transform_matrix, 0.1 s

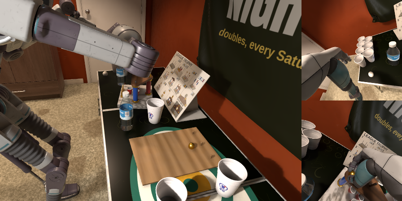R 585 285 177, 2 1 -100, 100 -5 2, 14, tips 21 42 152, 34 73 153, 9 81 155. L 315 581 284, 2 2 -100, -87 -50 -3, 119, tips 21 14 152, 30 -130 154, 6 -130 154. Base. Camera 332 -846 624, 26 81 -52, 96 -28 5
right matrix: 0.051 0.999 0.018 0.585 0.999 -0.051 0.005 0.285 0.006 0.018 -1.000 0.177; gripper: 0.014; thumb: 0.021 0.042 0.152; index: 0.034 0.073 0.153; middle: 0.009 0.081 0.155
left matrix: 0.500 -0.866 0.018 0.315 -0.866 -0.499 0.020 0.581 -0.008 -0.025 -1.000 0.284; gripper: 0.119; thumb: 0.021 0.014 0.152; index: 0.030 -0.130 0.154; middle: 0.006 -0.130 0.154
base: 0.000 0.000 0.000

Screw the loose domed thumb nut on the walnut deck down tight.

right matrix: 0.269 0.963 0.019 0.584 0.963 -0.269 0.001 0.284 0.007 0.018 -1.000 0.178; gripper: 0.000; thumb: 0.028 0.070 0.141; index: 0.031 0.063 0.150; middle: 0.007 0.058 0.145
left matrix: 0.500 -0.866 0.018 0.314 -0.866 -0.499 0.020 0.581 -0.008 -0.026 -1.000 0.284
